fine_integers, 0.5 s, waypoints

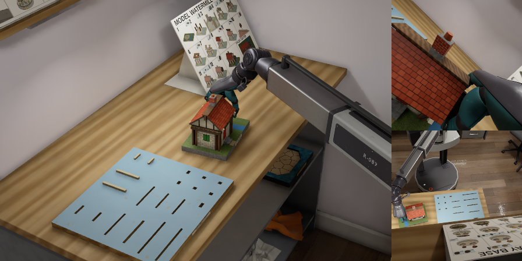R 669 -533 922, -1 -2 -100, 98 -20 0, 66, tips 16 3 123, 24 84 123, 7 85 123, -8 29 65, -17 31 57. Base. Camera 345 1084 1954, 20 -80 -56, -97 -24 -2
66885,-53320,92159,24258,19840,-227,6624,1591,332,12277,2394,8446,12316,669,8467,12265,-813,2889,6457,-1706,3075,5665,0,0,0

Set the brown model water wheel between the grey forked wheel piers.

66914,-53339,91706,24260,19836,-226,5141,1560,2225,12136,2274,7351,12321,569,7367,12165,-813,2888,6257,-1640,3070,5715,-4,1,0
